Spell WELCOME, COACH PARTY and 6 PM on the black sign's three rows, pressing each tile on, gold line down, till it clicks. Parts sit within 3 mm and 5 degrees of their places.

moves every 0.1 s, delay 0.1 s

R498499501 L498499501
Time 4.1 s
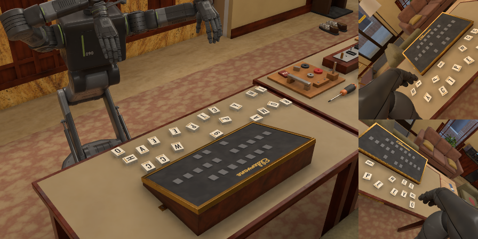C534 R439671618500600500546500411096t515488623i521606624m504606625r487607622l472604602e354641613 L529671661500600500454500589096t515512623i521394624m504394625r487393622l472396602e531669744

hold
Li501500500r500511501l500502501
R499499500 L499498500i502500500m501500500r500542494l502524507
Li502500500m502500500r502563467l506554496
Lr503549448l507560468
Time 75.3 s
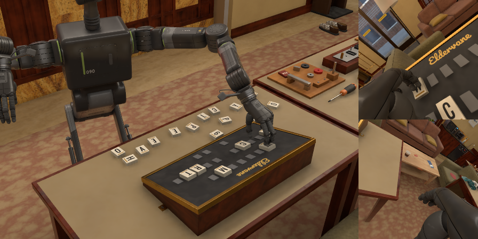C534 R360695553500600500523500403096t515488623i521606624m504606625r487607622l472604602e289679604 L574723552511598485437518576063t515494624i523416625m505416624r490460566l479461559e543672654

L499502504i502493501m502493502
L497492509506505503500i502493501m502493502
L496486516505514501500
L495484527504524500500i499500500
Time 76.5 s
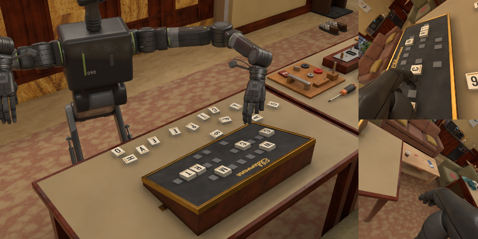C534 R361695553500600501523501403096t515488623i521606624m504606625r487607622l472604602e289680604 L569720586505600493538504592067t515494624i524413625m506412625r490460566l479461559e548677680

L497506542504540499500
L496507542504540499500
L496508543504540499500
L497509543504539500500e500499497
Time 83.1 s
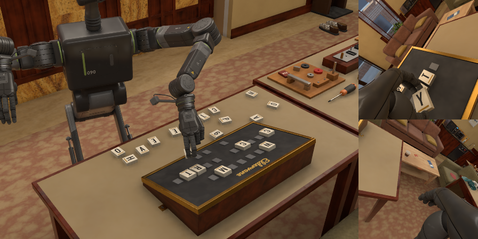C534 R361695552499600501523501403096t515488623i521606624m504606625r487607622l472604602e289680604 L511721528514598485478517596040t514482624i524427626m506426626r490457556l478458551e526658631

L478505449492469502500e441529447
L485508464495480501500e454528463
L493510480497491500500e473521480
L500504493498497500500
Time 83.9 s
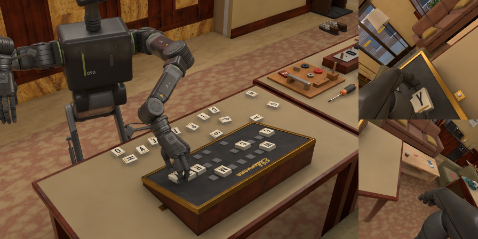C534 R360695552500600500523501403096t515488623i521606624m504606625r487607622l472604602e289680604 L501725505517597482439525575040t514482624i524427626m506426626r490457556l478458551e502670608

hold
hold
L501498502
hold
hold
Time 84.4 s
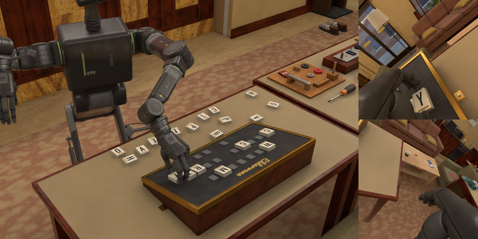C534 R360695552500600501523501403096t515488623i521606624m504606625r487607622l472604602e289680604 L501726505517597482439525575040t514482624i524427626m506426626r490457556l478458551e502670608

hold
L502502501
L502505501499499499500
L502506500t503477495i498513497m500512496
L501506500
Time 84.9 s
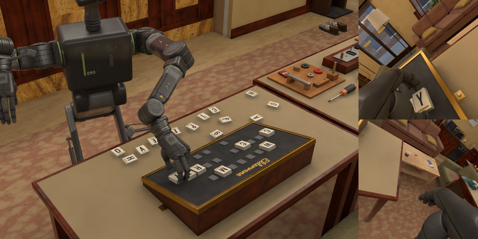C534 R360695552500600501523501403096t515488623i521606624m504606625r487607622l472604602e289680604 L501727505517597481439526575040t514482624i524427626m506426626r490457556l478458551e502670608

L502506500
L502505500
hold
hold
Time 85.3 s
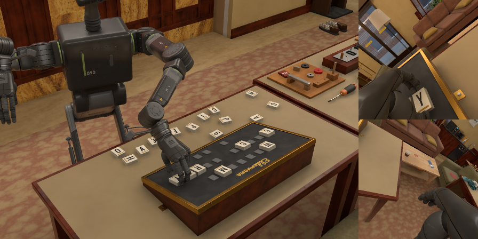C534 R360695552500600500523501403096t515488623i521606624m504606625r487607622l472604602e289680604 L502729505518596481439526574040t515482624i523427625m506427625r490457556l478458551e502672607

L501503501
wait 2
L501501501t501488498i500506499m500505498
L500499502t499500500i500501500m500501500
Lt500501500i500499500m500499500
Lt500501500i500498500m500499500
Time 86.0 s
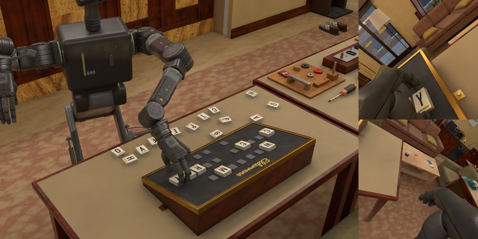C534 R360695552500600501523501403096t515488623i521606624m504606625r487607622l472604602e289680604 L502729505518596481439526574042t515483624i523426625m506426625r490457556l478458551e502672607

L500498502t500501500i500498500m500498500
L500496502t500502500i500498500m500497500
L499490503t500507500i500492500m500491500r500502504l500502503
L498485505500500501500t500509500i500489500m500489500l500501503
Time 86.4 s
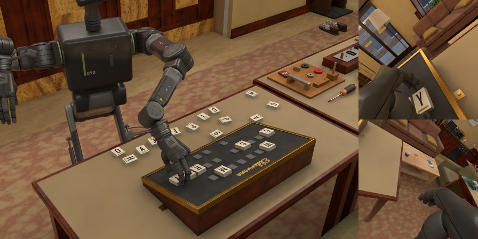C534 R360695552500600501523501403096t515488623i521606624m504606625r487607622l472604602e289680604 L502728505518597481439526574047t515485624i523424626m506423625r490457556l478458551e502671607

L493487511502500503500i500491500r500502507l500501503
L488495517505501505500l501502504
L486502519507501507500
L488507517507501507500r500500502l501501504e504496503
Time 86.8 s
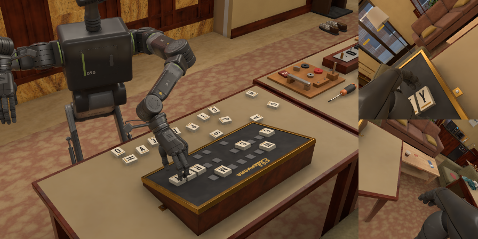C534 R360695552500600501523501403096t515488623i521606624m504606625r487607622l472604602e289680604 L498725509515598484438522575066t515494624i524413626m506413625r490460563l478460555e504668609

L494511510505501504500r500500502l500500502
L499512503r500500502l500500502
L502517499501500501500
L504524497
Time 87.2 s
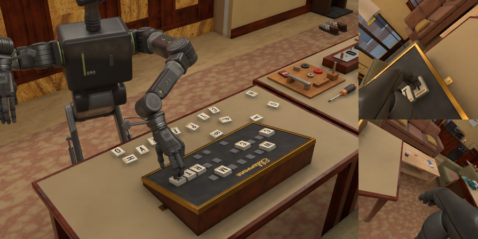C534 R360695552500600500523501403096t515488623i521606624m504606625r487607622l472604602e289680604 L495727513509599490438514577066t515494624i523413625m506413625r490460565l478461559e505667610

L504525498
Li501498500m501498501
L503524499i501497500m501497501
Li501497501m501497502
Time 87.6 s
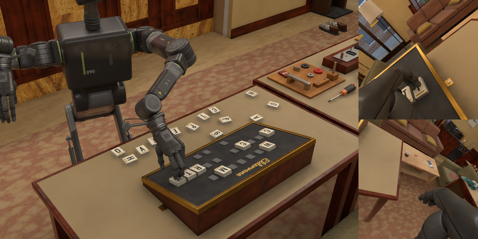C534 R360695554500600500523500403096t515488623i521606624m504606625r487607622l472604602e289680604 L495728512510599486438517577065t515494624i523414625m506414624r490460566l478461559e505669609

Li502496501m501495502
L501516501i502495501
L499502504i502494501m501494502
L494492508505496504500m501494502
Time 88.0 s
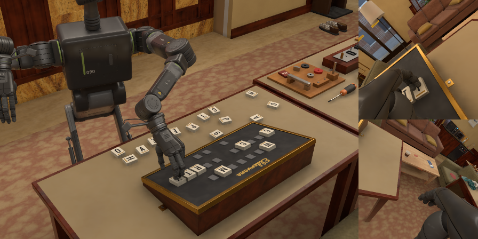C534 R360695553500600500523500403096t515488623i521606624m504606625r487607622l472604602e289680603 L495728512510598486438518576065t515494624i523414625m506414624r490460566l478461559e505669609

L489484514503487504500m501496502
L480482522502477504500i500501500m500500501e482483495
L472487530501469505500i499502500m499503499e475485492
L466496535501464505500i499503500
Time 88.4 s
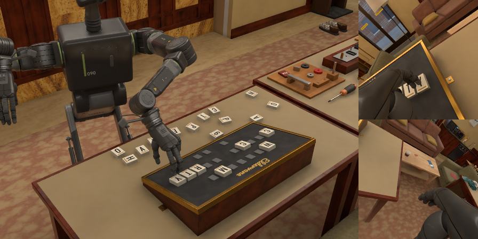C534 R361695552499600501523501403096t515488623i521606624m504606625r487607622l472604602e289680603 L491724517507599491425511565070t515494624i525410626m507409627r490460566l478461559e503665609

L466502535501462505500m500502499
L467507534501461504500
L468509534501461504500e472520485
L467512534502461503500e475530487
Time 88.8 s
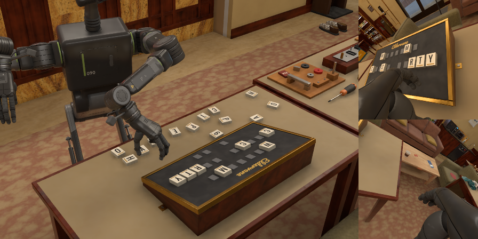C534 R360695552500600501523501403096t515488623i521606624m504606625r487607622l472604602e289680604 L477724531504600494402505520067t515494624i524413626m507412625r490460566l478461559e492664605

L468514534502461503500e474528488
L470517532502463503500e473515491
L474519528502465503500e475507494
L481520522502473502500e480506495
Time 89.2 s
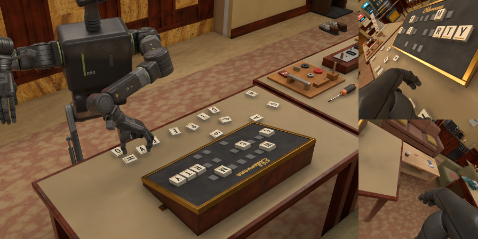C534 R360695552500600501523501403096t515488623i521606624m504606625r487607622l472604602e289680604 L464729544502600498406501467067t515494624i524413626m507412625r490460566l478461559e483673601

L488519514501485501500e490510497
L495512507501495500500
L499506503
L500501501500499501500
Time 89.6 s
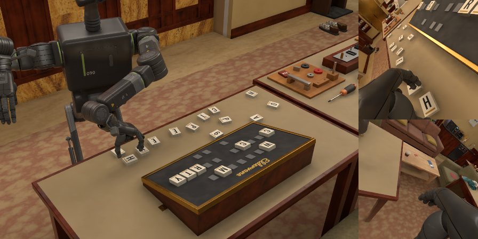C534 R360695552500600501523501403096t515488623i521606624m504606625r487607622l472604602e289680603 L458737550501600500417501444067t515494624i524413626m507412625r490460566l478461559e478676599

hold
hold
L501507502t500497500i500502500m500503500
L501515502t500495500i500505500m500505500e501515499
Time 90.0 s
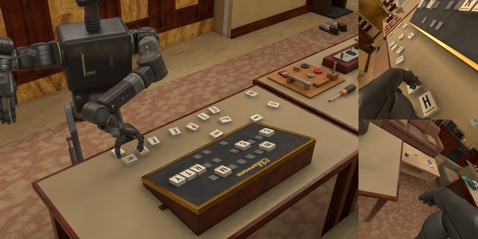C534 R360695552500600501523501403096t515488623i521606624m504606625r487607622l472604602e289680603 L457737550500600500418500443067t515494624i524413626m507412625r490460566l478461559e478676599

L501517502t500495500m500505500e500516499
L501513501t500495500i500505500m500505500e498512499
L501507501t500496500i500505500m500505500e499508500
L500504502t500496500i500505500m500505500e500508500
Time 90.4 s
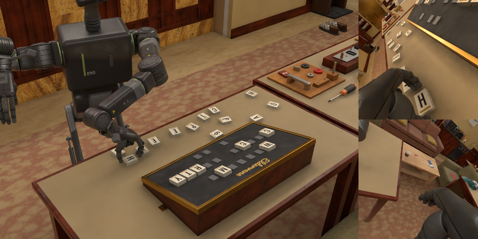C534 R360695552500600501523501403096t515488623i521606624m504606625r487607622l472604602e289680603 L458743550500600500418500443056t515489624i524418626m507418625r490460566l478461559e479681599

L500501501t500496500i500505500m500505500
Lt500496500i500505500m500505500
Lt500496500i500505500m500505500
Lt500501500i500506500m500505500
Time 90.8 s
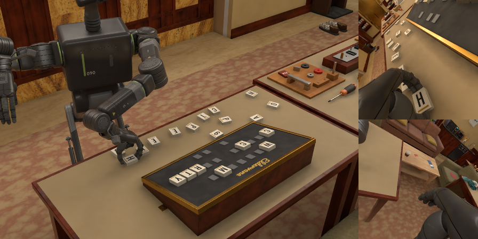C534 R360695552500600501523501403096t515488623i521606624m504606625r487607622l472604602e289680603 L457745550500600500418500443045t515484624i524424626m507424625r490460566l478461559e479683599

Lt500496499i500502499m500502499
Lt501486498i499505499m499505498r500500498l501499498
Lt502476495i499508498m499507497r500500497
Lt502476495i499510498m499510497l501500497
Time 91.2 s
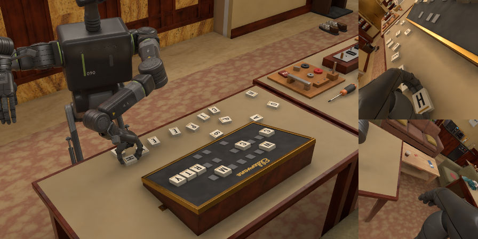C534 R360695552500600501523501403096t515488623i521606624m504606625r487607622l472604602e289680603 L457745550500600500418500443042t515484624i524427625m506427625r490460565l479461559e479683599

Lt502476495i499512498m500511497r500500497l500500498
L502494502499501500500m500512497r500500497l500500498
L503483502499502500500l500500498e502486500
L515474501499508499500r500500497l500499498
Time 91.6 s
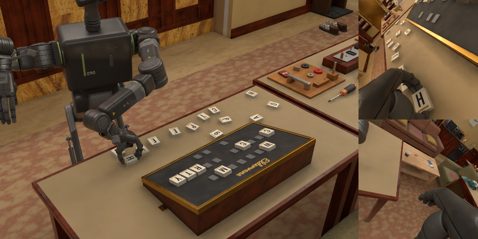C534 R360695552500600501523501403096t515488623i521606624m504606625r487607622l472604602e289680603 L457744550500600500417500444041t515482624i524427625m506427625r491460561l479460556e479683599

L536471500498518498500e535478509
L555474500497526497500r499499497l500499498
L564478500497530496500
L564481500497530495500
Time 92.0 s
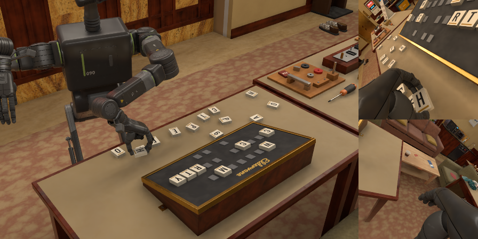C534 R360695552500600501523501403096t515488623i521606624m504606625r487607622l472604602e289680603 L470734550502600497407501463041t515482624i524427626m506427625r490459558l479459553e493674603

L563483500498530494500r500499499l500499498
L564484499498529494500e549481537
L565486499498529494500e547484541
L565487499498529494500t501477495r500499499e544489544
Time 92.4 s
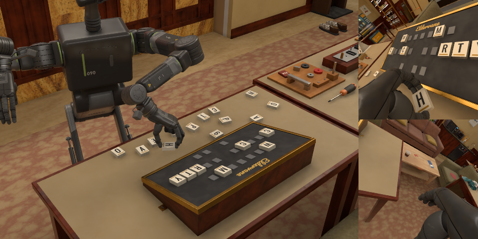C534 R360695552500600501523501403096t515488623i521606624m504606625r487607622l472604602e289680604 L497727549507599492400508505041t515482624i524427626m506427625r490458557l478458551e515665616

L566489499499530493500e542495547
L566490499499530492500e538501548
L566494499499529492500e534507547
L563495497499528492500e527508543
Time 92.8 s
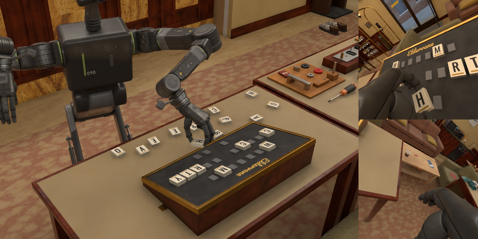C534 R360695552500600501523501403096t515488623i521606624m504606625r487607622l472604602e289680604 L524723548512598486412517545041t514482624i524427626m506427625r490457556l478458551e532663635

L560500497500526492500e521511536
L547504497500520494500e513510523
L531509498500511497500
L514507497
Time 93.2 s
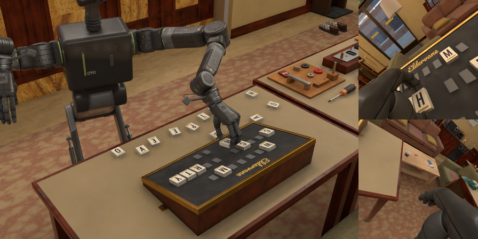C534 R361695552500600501523501403096t515488623i521606624m504606625r487607622l472604602e289680604 L548723547516597482436524573041t514482624i524427626m506427625r490457556l478458551e541667650

L505504499
hold
hold
hold
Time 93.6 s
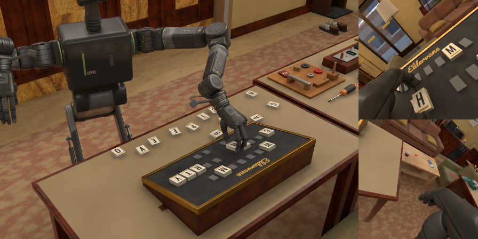C534 R360695552500600501523501403096t515488623i521606624m504606625r487607622l472604602e289680604 L551725546516597481439525575041t514482624i524427626m506427625r490457556l478458551e541668651

hold
hold
L498499500
hold
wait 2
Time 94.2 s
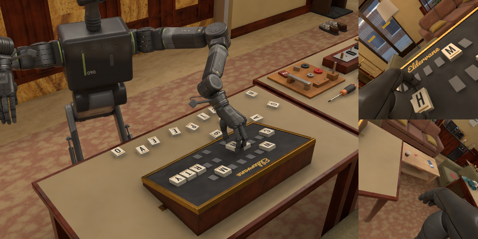C534 R360695552500600501523501403096t515488623i521606624m504606625r487607622l472604602e289680604 L551725546516597481439525575041t514482624i524427626m506427625r490457556l478458551e541668650

L501503501
L502506501499499499500
L502508500
L501506500
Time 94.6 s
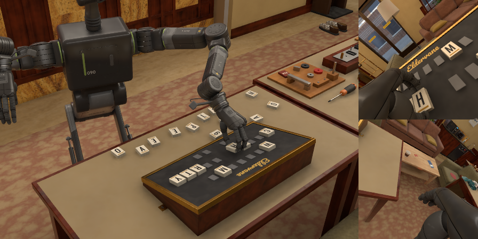C534 R360695552500600501523501403096t515488623i521606624m504606625r487607622l472604602e289680604 L551727546517597480438526574041t514482624i524427626m506427625r490457556l478458551e541669650

L501505500
L501505500
hold
hold
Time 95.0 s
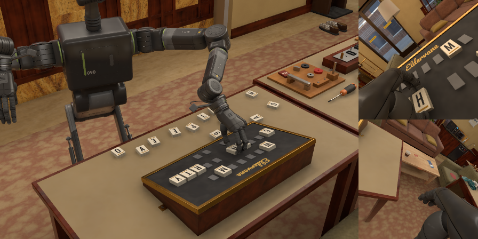C534 R360695552500600500523501403096t515488623i521606624m504606625r487607622l472604602e289680604 L552729545517596480438527574040t514482624i524427626m506427625r490457556l478458551e541670650

Lt503477495i498512497
hold
hold
L500501501t502488498i500506499m500506498
L500499502t499500500i501500500m500501500
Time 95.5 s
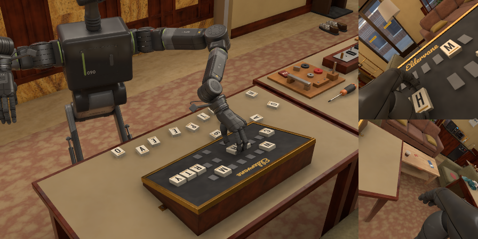C534 R360695553500600501523501403096t515488623i521606624m504606625r487607622l472604602e289680604 L552729545517596480438527574041t514482624i523427625m506427625r490457556l478458551e541670649

L500498501t500501500i500499500m500499500
Lt500501500i500499500m500498500
Lt500501500i500498500m500498500
L500497502t500502500i500497500m500497500
L499491503t500508500i500491500m500492500r500500503l500501503
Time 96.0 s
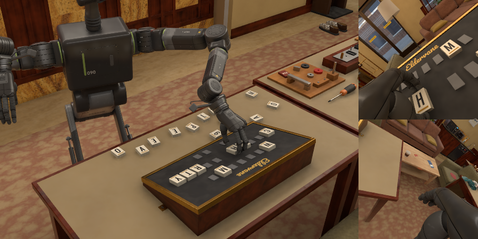C534 R360695552500600501523501403096t515488623i521606624m504606625r487607622l472604602e289680604 L552729545517597480438526574045t514485624i524425625m506424625r490457556l478458551e541670650

L497485506500500501500t501510500i500489500m500489500r500501504
L491488511503501503500t501507500r500502507l501502506e501490507
L487495517506501505500i500496500l500501503
L486502519507501506500r500500503l501502503
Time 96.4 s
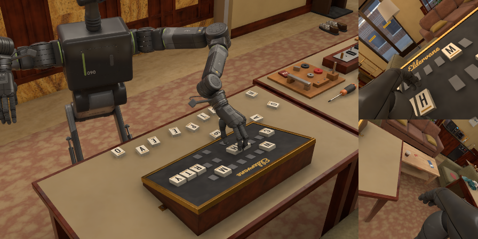C534 R360695552500600501523501403096t515488623i521606624m504606625r487607622l472604602e289680604 L550725547515597481438524575065t515494624i524414625m506414625r490459560l478460554e542668652

L488506518507501506500r500500502l501501503
L493510510r500500502
L498512502t500499500
L502516498r500500501l500500501
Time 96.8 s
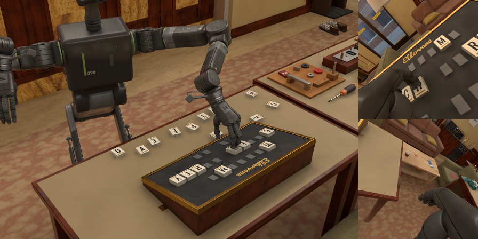C534 R360695552500600501523501403096t515488623i521606624m504606625r487607622l472604602e289680604 L545727554508599490438513577067t515495624i524413625m506413625r490459565l479461559e543667654

L503523497
L503523498
L503523499i501497500m501497501
hold
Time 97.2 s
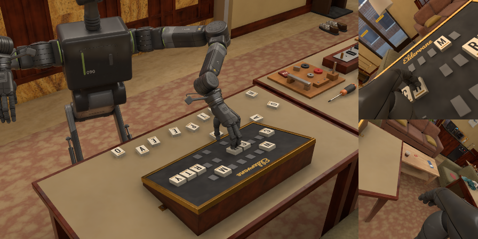C534 R360695554500600500523500403096t515488623i521606624m504606625r487607622l472604602e289680604 L545728553510598486438518576064t515494624i523415625m506414624r490459566l479461559e543669654

L503522499i501496501m501496502
Li501495501m501495502
L501514501i502494501m502494502e498496496
L499502504i502493501m502493502
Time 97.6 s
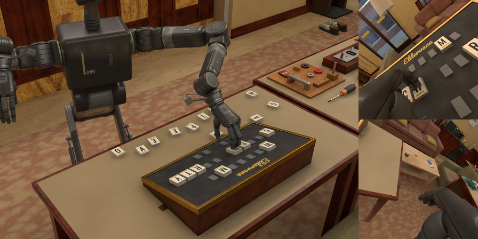C534 R360695553500600500523500403096t515488623i521606624m504606625r487607622l472604602e289680603 L545728553511598485438519576063t515494624i523416625m505416624r490459566l479461559e543669654

L498491510505497504500i502493501m502493502
L498484519504490504500
L500482534502481504500i499501500m500499500
L503489549501473505500i499504499m499503499
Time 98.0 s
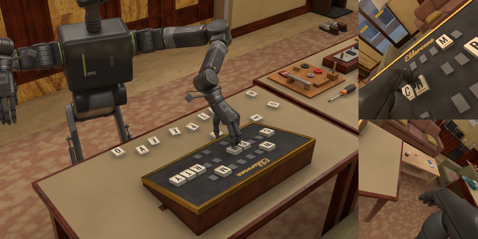C534 R361695552499600501523501403096t515488623i521606624m504606625r487607622l472604602e289680603 L545725556508599490433513573070t515494624i525408626m508409626r490459566l479461559e543666656

L506497558501468505500m499504499e506498526
L508503559501466505500e505498525
L508507558501465504500
L508510558502465504500
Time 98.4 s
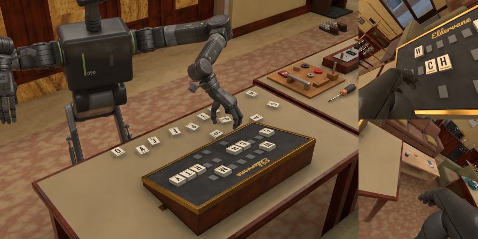C534 R360695553500600500523501403096t515488623i521606624m504606625r487607622l472604602e289680604 L546723578505600493408507539067t515494624i524413625m507412625r490459566l479461559e545665666

L508513558503465504500
L508516558503465504500
L508518553502467503500
L507521545502471502500e501509513
